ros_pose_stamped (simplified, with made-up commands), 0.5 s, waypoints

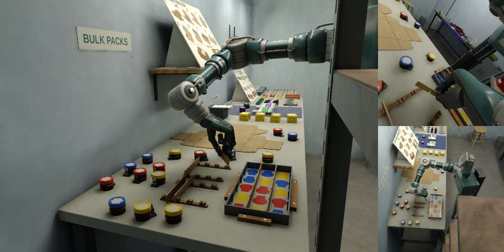R 422 -112 76, -8 -3 -100, -97 -23 8, 0, tips 14 42 124, 24 52 125, 7 53 125, -9 41 57, -21 41 52. Base. Camera 427 739 367, 11 -97 -23, -99 -11 -3
pose: {position: {x: 0.4225, y: -0.1125, z: 0.0757}, orientation: {x: 0.783, y: -0.621, z: -0.022, w: 0.035}}
gripper: {position: 0.0000}
thumb: {thumb_x: 0.0145, thumb_y: 0.0415, thumb_z: 0.1236}
index: {index_x: 0.0244, index_y: 0.0519, index_z: 0.1254}
middle: {middle_x: 0.0066, middle_y: 0.0534, middle_z: 0.1249}
ring: {ring_x: -0.0095, ring_y: 0.0409, ring_z: 0.0570}
little: {little_x: -0.0214, little_y: 0.0411, little_z: 0.0521}
base: {forward: 0.0000, left: 0.0000, turn_left: 0.000}

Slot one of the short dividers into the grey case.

pose: {position: {x: 0.3158, y: -0.0902, z: 0.0754}, orientation: {x: 0.966, y: -0.255, z: -0.010, w: 0.045}}
thumb: {thumb_x: 0.0206, thumb_y: 0.0801, thumb_z: 0.1011}
index: {index_x: 0.0183, index_y: 0.0314, index_z: 0.1143}
middle: {middle_x: 0.0043, middle_y: 0.0348, middle_z: 0.1133}
ring: {ring_x: -0.0103, ring_y: 0.0426, ring_z: 0.0560}
little: {little_x: -0.0215, little_y: 0.0418, little_z: 0.0510}
base: {forward: 0.0001, left: 0.0000, turn_left: 0.000}
